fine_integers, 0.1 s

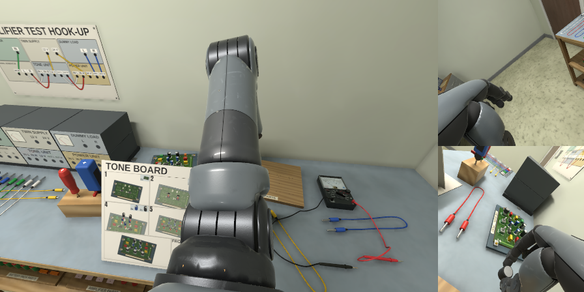R 153 -733 96, 4 1 -100, 99 -14 4, 6, tips 16 30 123, 25 60 124, 6 45 64, -13 42 57. L 556 242 384, 0 0 -100, -100 0 0, 96, tips 17 13 122, 29 -106 123, 6 -107 125, -18 -107 121. Base. Head -83 35. Camera 61 -87 608, 10 -81 -58, -99 -12 0
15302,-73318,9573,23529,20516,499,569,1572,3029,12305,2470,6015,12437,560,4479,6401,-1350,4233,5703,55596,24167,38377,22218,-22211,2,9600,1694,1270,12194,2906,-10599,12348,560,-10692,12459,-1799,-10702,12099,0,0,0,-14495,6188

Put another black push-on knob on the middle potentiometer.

20750,-72744,9403,22060,22127,524,0,1838,3911,12034,2375,5206,12139,560,4430,6425,-1339,4237,5694,55598,24166,38370,22214,-22208,2,9600,1694,1270,12194,2906,-10599,12348,560,-10692,12459,-1799,-10702,12099,-11,-1,-2,-14474,6190
